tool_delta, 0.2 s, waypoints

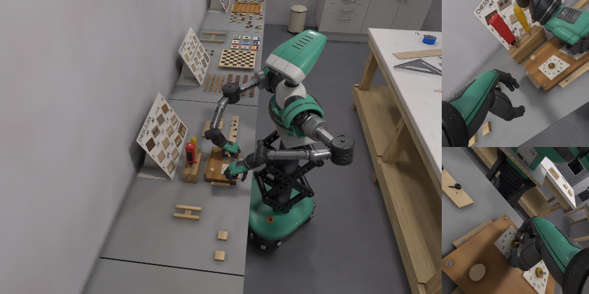R 61 1249 1267, -1 100 0, 99 1 17, 12, tips 17 26 107, 18 62 108, 6 44 74, -10 40 66, -21 39 59. L 80 1162 1035, 0 100 0, 97 0 -25, 44, tips 15 -17 124, 24 -77 125, 7 -77 125, -10 -40 66, -21 -39 59. Base. Camera 2155, 0 68 73, 100 -1 0

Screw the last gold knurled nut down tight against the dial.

R500500500501501500496t500504499i500498499m500500500r500500499l500500499 L500500500500500500499t500499500i500501500r500500500l500500500 B500500500
